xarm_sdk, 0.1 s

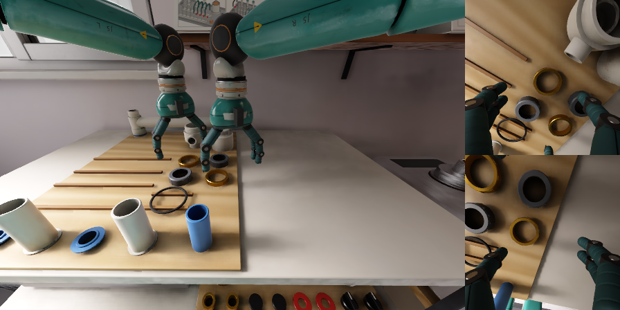R 516 1 69, -1 -1 -100, 34 -94 1, 111, tips 0 -65 146, 12 63 147, -12 64 146. L 592 141 69, 0 1 -100, 50 -86 0, 112, tips 0 65 146, 12 -64 147, -12 -64 147. Base. Head 0 30. Camera 198 1 268, 87 0 -50, 0 -100 0
right.set_servo_cartesian([516.1, 0.9, 69.4, 179.6, 0.5, 19.7])
right.set_gripper_position(749)
right.move_thumb(0.0, -64.8, 145.7)
right.move_index(11.5, 63.1, 147.1)
right.move_middle(-11.5, 63.8, 146.4)
left.set_servo_cartesian([591.7, 140.7, 69.0, -179.8, -0.2, 30.2])
left.set_gripper_position(754)
left.move_thumb(0.0, 65.2, 145.5)
left.move_index(11.5, -63.6, 147.1)
left.move_middle(-11.5, -64.1, 147.0)
base.move(0.0, 0.0, 0.0)
head.move(0.0, 29.9)

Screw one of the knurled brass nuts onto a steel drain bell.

right.set_servo_cartesian([516.2, 0.3, 69.4, 179.7, 0.5, 19.7])
right.set_gripper_position(750)
right.move_thumb(0.0, -65.1, 145.3)
right.move_index(11.5, 63.5, 147.1)
right.move_middle(-11.5, 63.9, 147.2)
left.set_servo_cartesian([591.7, 140.1, 69.0, -179.7, -0.3, 30.2])
left.set_gripper_position(757)
left.move_thumb(0.0, 65.3, 145.6)
left.move_index(11.5, -63.2, 147.0)
left.move_middle(-11.5, -64.4, 147.0)
base.move(0.0, 4.8, 0.0)
